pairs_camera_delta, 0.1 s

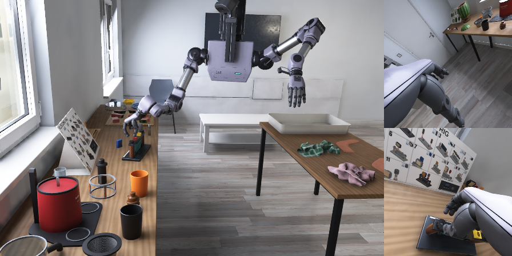R -350 41 1929, -2 96 26, -92 -12 37, 25, tips 8 29 123, 22 66 125, 5 72 125, -12 41 58, -27 38 53. L 504 -131 1708, -3 96 28, 16 -27 95, 96, tips 15 12 123, 26 -105 124, 5 -106 125, -16 -106 122, -40 -102 103. Base. Camera 743, 3 -96 -28

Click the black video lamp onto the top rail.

R: position x=-18 y=-48 z=-11 rotation rx=+0.6 ry=-5.8 rz=-1.4 grip=+15 thumb thumb_x=+4 thumb_y=-9 thumb_z=+1 index index_x=+1 index_y=+7 index_z=+1 middle middle_x=+0 middle_y=+6 middle_z=+1 ring ring_x=+0 ring_y=-1 ring_z=+6 little little_x=+0 little_y=-1 little_z=+5 | L: position x=+0 y=+0 z=+0 | base forward=+0 left=+0 turn_left=+0.0
